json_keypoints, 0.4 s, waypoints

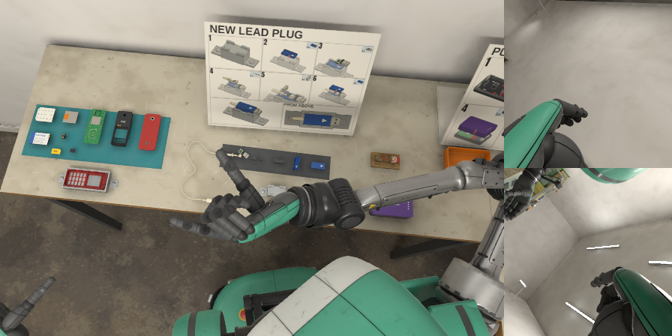R 312 159 494, 61 72 33, -78 62 9, 72, tips 15 -12 123, 15 105 124, 6 44 74, -10 40 66, -21 39 59. L 263 548 248, 88 -48 6, -43 -83 -35, 96, tips 15 12 123, 21 -106 124, 4 -106 125, -13 -107 122, -28 -104 102. Camera 166 113 1012, 30 -5 -95, -14 -99 1
{"right": {"points": [238.6, 72.2, 454.6, 347.5, 130.7, 489.6, 275.7, 187.4, 497.8], "thumb": [15.1, -12.3, 123.0], "index": [15.1, 105.4, 123.7], "middle": [6.0, 43.6, 74.3], "ring": [-9.9, 40.3, 66.3], "little": [-21.3, 39.0, 59.3]}, "left": {"points": [157.6, 605.0, 240.3, 238.0, 499.5, 227.4, 287.7, 596.2, 268.0], "thumb": [15.0, 12.0, 123.1], "index": [21.1, -105.6, 124.2], "middle": [4.0, -106.2, 125.3], "ring": [-12.6, -106.9, 121.5], "little": [-28.1, -104.4, 102.2]}}

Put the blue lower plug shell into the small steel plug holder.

{"right": {"points": [299.4, 42.9, 496.0, 410.2, 87.8, 448.8, 385.9, 133.5, 524.7], "thumb": [14.9, -12.0, 123.1], "index": [15.0, 105.7, 124.2], "middle": [6.7, 43.2, 74.1], "ring": [-9.9, 39.6, 66.9], "little": [-21.2, 38.6, 60.2]}, "left": {"points": [157.8, 604.8, 240.3, 238.3, 499.4, 227.4, 287.9, 596.1, 268.0]}}
